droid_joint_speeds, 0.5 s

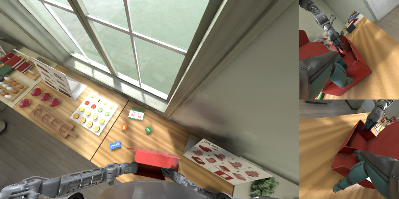R joints -38 53 -61 112 -39 -36 22, -22 -198 64, 10 -34 -93, 30 91 -30, 96, tips 34 1 126, 27 143 97, 4 136 116, -18 144 99. L joints -10 53 -80 103 -24 -4 5, 28 112 51, 19 -16 -97, 14 98 -13, 0, tips 15 -33 123, 17 -52 125, 7 -45 63, -10 -43 55. Torso joints 675. Base. Head 0 69. Camera 216 0 964, 36 0 -93, 0 -100 0

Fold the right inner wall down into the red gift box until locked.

[0.00, 0.00, -0.01, 0.01, 0.01, -0.03, -0.01, 0.00, -0.020, -0.002, 0.001, 0.005, -0.006, 0.007, 0.000, 0.000, 0.000, 0.004, 0.008, -0.012, 0.00, 0.00, 0.00, 0.00, 0.00, 0.00, 0.00, 1.00, 0.000, 0.000, 0.000, 0.000, 0.000, 0.000, 0.000, 0.000, 0.000, 0.000, 0.000, 0.000, 0.000, 0.000, 0.000, 0.000, 0.00, 0.00]
